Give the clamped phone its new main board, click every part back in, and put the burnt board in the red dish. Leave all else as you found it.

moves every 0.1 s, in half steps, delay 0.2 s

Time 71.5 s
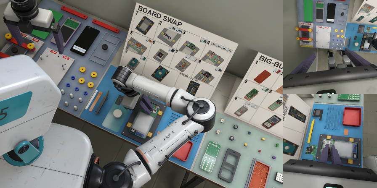C565 R522792366543590492458512410012e552710330 L425721391500600500598500481128e356665365

hold
R500492500
R498486501498500501488
R493488499487500505500
R486494499478500510500
R482500501485500506500
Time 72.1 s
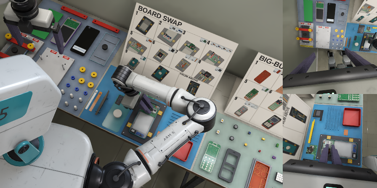C565 R522790366542590491458510410012e552709331 L425721391500600500598500481128e356665365

R482506501
R491508500500500500500
R498508501
R500510500
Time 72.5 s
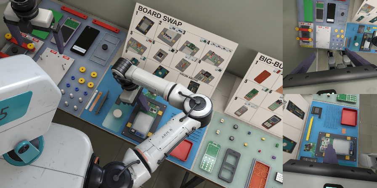C565 R518790366539590482458500409000e550710334 L425721391500600500598500481128e356665365

R500510500
hold
hold
hold
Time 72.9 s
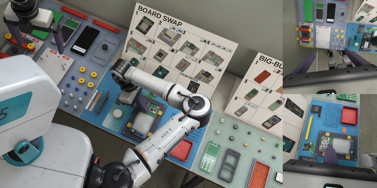C565 R518791366539590482458500409000e549711334 L425721391500600500598500481128e356665365

R500492500e498488501
R499480503501500502540
R494474522503500510540
R488480539508500518540
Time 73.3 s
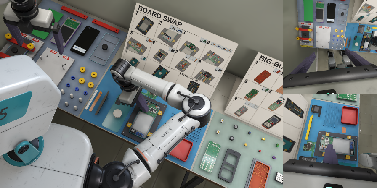C565 R518790366539591482458500409000e550709333 L425721392500600500598500481128e356665365

R483488563512500525540
R476496580514500529540
R475506585514500529540
R475514581514500529540
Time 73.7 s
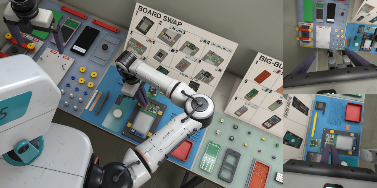C565 R515786377524596489458500409030e551708332 L425721391500600500598500481128e356665365

R481524564513500527521
R487528542510500522500
R494518522507500512500
hold
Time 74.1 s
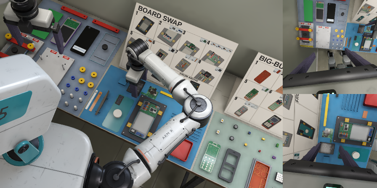C565 R511790393504600498457499409080e550713333 L425721391500600500598500481128e356665365

hold
hold
hold
hold
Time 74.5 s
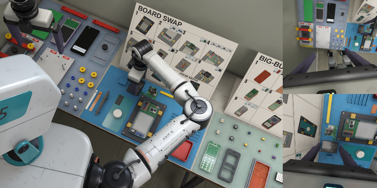C565 R510792395500600500458500409080e551713332 L425721391500600500598500481128e356665365

R499502498
hold
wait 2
R500512500
R500522500
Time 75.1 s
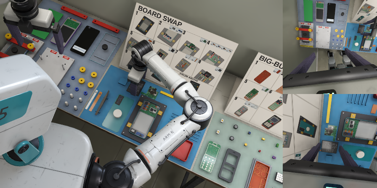C565 R510792394500600500458500409080e551713332 L425721391500600500598500481128e356665365

R500522500
R500514500
hold
hold
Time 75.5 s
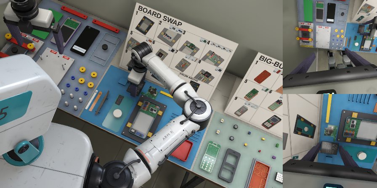C565 R510796394500600500458500409080e550715333 L425721391500600500598500481128e356665365

R500500500501500502496
hold
hold
R500500500500500500496
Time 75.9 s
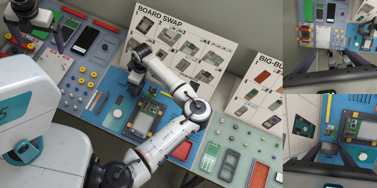C565 R510796394500600500458500409079e551715332 L425721391500600500598500481128e356665365

hold
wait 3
R500494500
R500488500
R500478500
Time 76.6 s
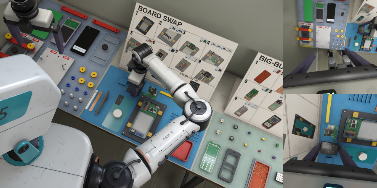C565 R510796394500600500458500409075e551715332 L425721391500600500598500481128e356665365

R500470496
R503472477
R508478457
R513484433
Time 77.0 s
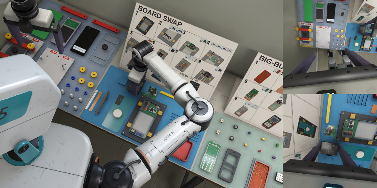C565 R510790392500600500458500409075e552713330 L425721392500600500598500481128e356665365

R515488413
R518494405e541490431 Le502500499
R518500405
R516504406
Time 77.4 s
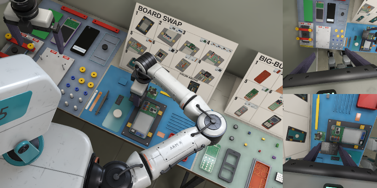C565 R514788375500600501458501409075e561711316 L425721391500600500598500481128e356665365

R515508409
R513514426
R509518447
R505512472497500499500
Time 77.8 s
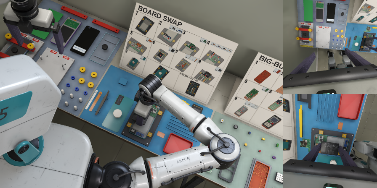C565 R517789356500600501458501409075e567712300 L425721391500600500598500481128e356665365

hold
hold
hold
hold
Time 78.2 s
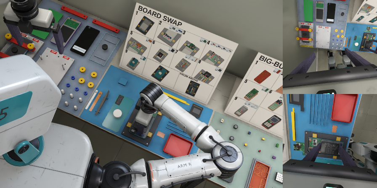C565 R517791352500600500458500409075e568713297 L425721391500600500598500481128e356665365

R500506500500500500490
R500512500
R501510502
R501506502
hold
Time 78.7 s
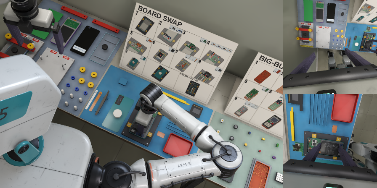C565 R518793352500600500458500409075e568713298 L425721391500600500598500481128e356665365

R500502500500500500510
R500500500500500500506
hold
hold
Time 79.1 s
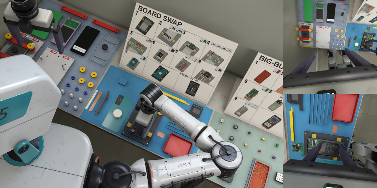C565 R518793352500600500458500409084e568713298 L425721391500600500598500481128e356665365

hold
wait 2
R500494500
R498486501500500500479
R493488504
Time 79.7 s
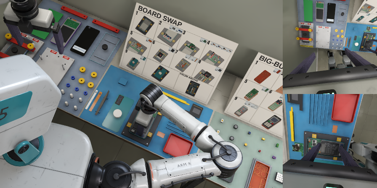C565 R518793352500600500458500409081e568713298 L425721391500600500598500481128e356665365

R491494508
R494500506
hold
R500500500
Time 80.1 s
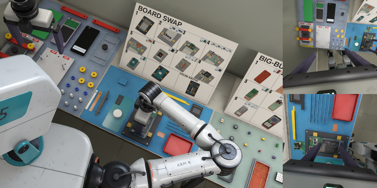C565 R516791353500600500458500409066e567713300 L425721392500600500598500481128e356665365

R500500500500500500496
hold
hold
R500504500
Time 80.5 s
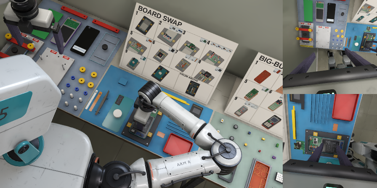C565 R516791353500600500458500409056e567713300 L425721391500600500598500481128e356665365

R498510501
R499514503
R501516502
R500518500
R500522500
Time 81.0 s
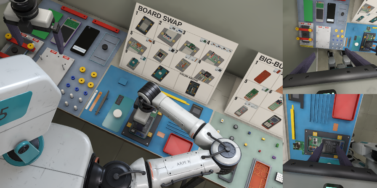C565 R516793354500600500458500409056e567713300 L425721391500600500598500481128e356665365

R500522500
hold
hold
R500502500
R497482502500500500540
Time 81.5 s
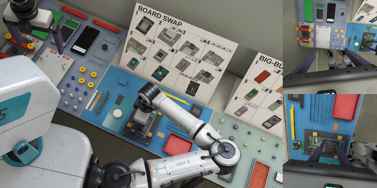C565 R516793354500600500458500409056e567714300 L425721391500600500598500481128e356665365

R478468510502500499540e497484520
R457466517502500499540e485480543
R433476528500500500540
R417486540500500500520
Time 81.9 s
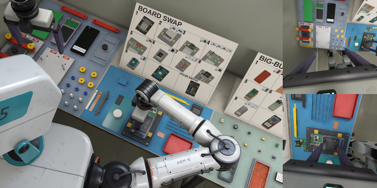C565 R511788356500600500458501409081e566711305 L425721391500600500598500481128e356665365

R407492543
R406494542
R406496542
R406502542e434494579
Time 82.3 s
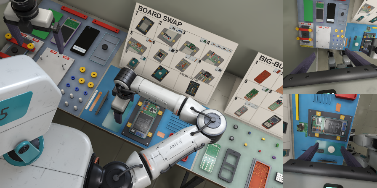C565 R491785365501600500458500409096e555710327 L425721391500600500598500481128e356665365

R406506542
R412506540503500501500
R428512531
R448516522
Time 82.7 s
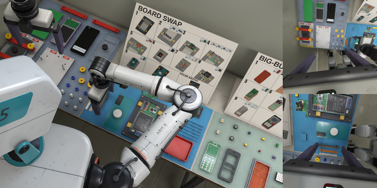C565 R471786374501600500458501409101e539710344 L425721391500600500598500481128e356666365

R473512513
hold
hold
hold
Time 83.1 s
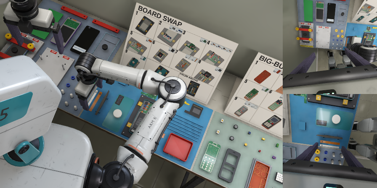C565 R464788377501600501457501409101e532712348 L425721391500600500598500481128e356666365

R500526500
R500548500
R502540499
R500518500
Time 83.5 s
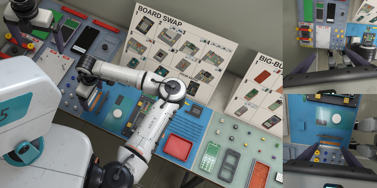C565 R464794377501600501458501409101e532715348 L425721391500600500598500481128e356666365

R500506500
hold
R500500500500502500497
hold
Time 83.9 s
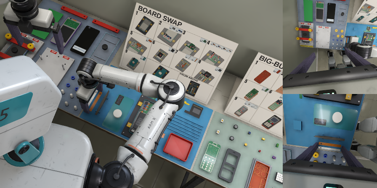C565 R464796377500600501458501409101e532716348 L425721391500600500598500481128e356666365

R500500500500500500500
hold
hold
R500500500500500500497
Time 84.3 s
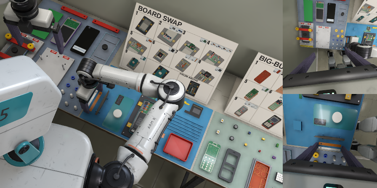C565 R464796377500600501457501410098e532716348 L425721391500600500598500481128e356666365

hold
R500500500500500500497
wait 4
R500496500
R500486500
R500464500
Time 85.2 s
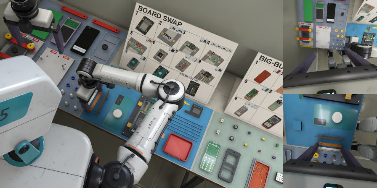C565 R464796377500600501457501410097e532716348 L425721391500600500598500481128e356666365

R506448499
R524454489
R547472478
R572484469
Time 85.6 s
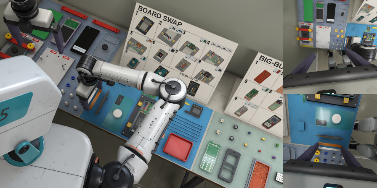C565 R465788377500600501457501410097e535711346 L425721391500600500598500481128e356666365

R590492460
R596498455e579490421
R596500455497498499500
R597502457
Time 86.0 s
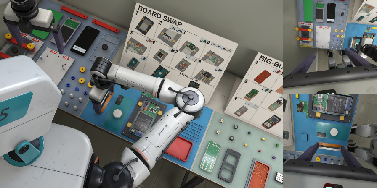C565 R482784369500600502457502410097e551710332 L425721391500600500598500481128e356666365

R597506457
R597512457
R591516458
R573524466
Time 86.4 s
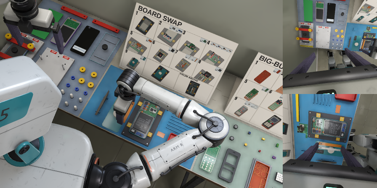C565 R503785359500600501458501409097e564711310 L425721391500600500598500481128e356666365

R552528478e514502451
R525518488
hold
hold
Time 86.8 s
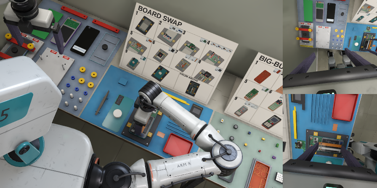C565 R518790353500600501458500409097e568712297 L425720391500600500598500481128e356665365

hold
hold
hold
R501500502
R501498502
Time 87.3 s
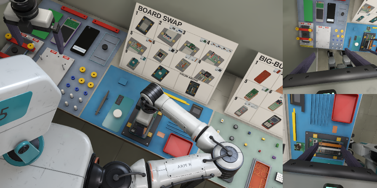C565 R518791352500600500458501409097e568712297 L425721391500600500598500481128e356665365

hold
hold
hold
R500506500
R500510500
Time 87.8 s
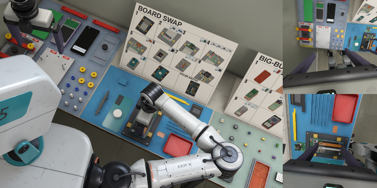C565 R518790353500600501458501409097e568712297 L425721391500600500598500481128e356665365

R500510500
R498508501
R498508501
R500508500
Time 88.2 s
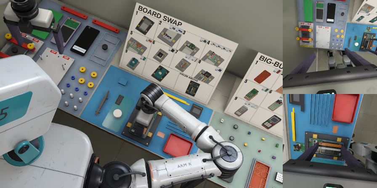C565 R518792353500600500458501409097e568713297 L425721391500600500598500481128e356665365

R500506500
R500506500
hold
hold
hold
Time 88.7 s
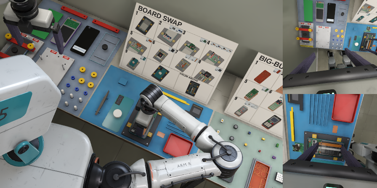C565 R518793352500600500458500409097e568713298 L425721391500600500598500481128e356665365

R501508502
R501510502
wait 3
R501506502
R501502502500500500510
R501502502500500500503
hold
R501500502
R500498500
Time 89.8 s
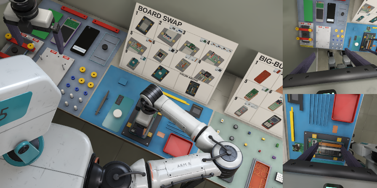C565 R518793353500600501458501409100e568713298 L425721391500600500598500481128e356665365

R500492500
R500486500
hold
hold
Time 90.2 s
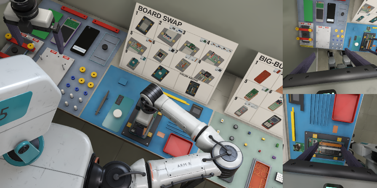C565 R518792353500600500458500409100e568713297 L425721391500600500598500481128e356665365

hold
R500496500
R502490499499500498460
R512484493495500491460
R524484486492500482460
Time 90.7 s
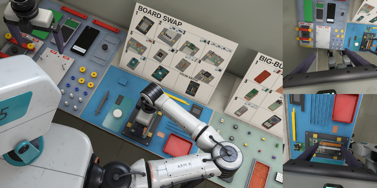C565 R518791353500600500458500409100e568712297 L425721391500600500598500481128e356665365

R537490477488500475500
R549494468486500471500
R552500466486500471460
R550506470486500471465
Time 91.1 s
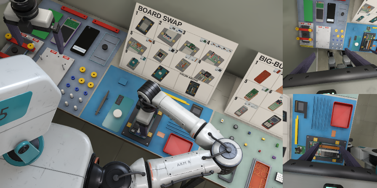C565 R524788349515599493458500409070e567711301 L425721391500600500598500481128e356665365

R537512477487500473500
R523516484490500478500
R512512493495500487500
hold
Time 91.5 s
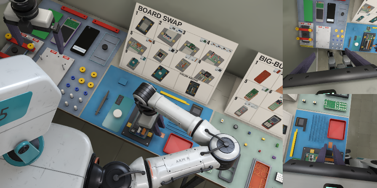C565 R534790342535592484458500409025e566713306 L425721391500600500598500481128e356665365

hold
hold
R498514501
R497528499
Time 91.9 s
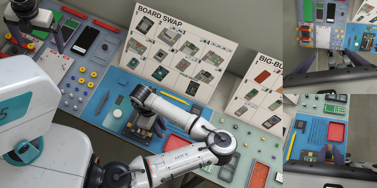C565 R535791342538591482458500409025e565713307 L425721391500600500598500481128e356665365

R499526498e496500509
R500514500e497496506
R500504500500500500500e500502500
R500502500
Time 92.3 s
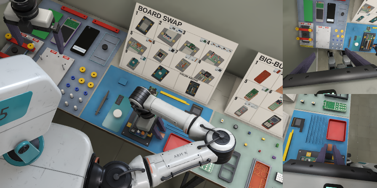C565 R535795342538591482458500409025e565713308 L425721391500600500598500481128e356665365

hold
R500502500500500500497
hold
hold
R500502500500500500497
